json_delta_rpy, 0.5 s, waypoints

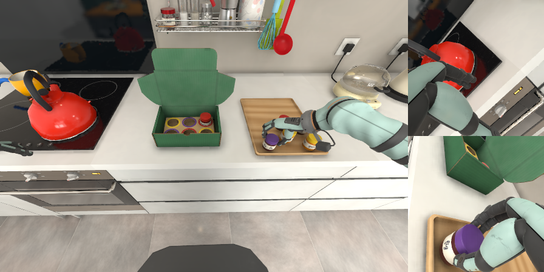R 470 -250 962, 8 9 -99, 62 77 12, 40, tips 13 13 105, 18 65 105, 3 65 105. L 328 449 1037, 0 0 -100, -100 0 0, 81, tips 13 10 103, 18 -89 104, 3 -89 105. Base. Head -2 42. Camera 141 -2 1364, 65 -2 -76, -3 -100 0

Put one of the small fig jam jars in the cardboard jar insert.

{"right": {"position": {"x": 0.1, "y": -0.1, "z": 1.9}, "grip": 0.26, "thumb": {"thumb_x": 1.4, "thumb_y": 20.4, "thumb_z": -4.4}, "index": {"index_x": -0.3, "index_y": -15.1, "index_z": -2.8}, "middle": {"middle_x": 0.6, "middle_y": -6.8, "middle_z": -1.8}}, "left": {"position": {"x": -0.1, "y": -0.1, "z": 0.1}}, "base": {"forward": 0.0, "left": -0.1, "turn_left": 0.0}}
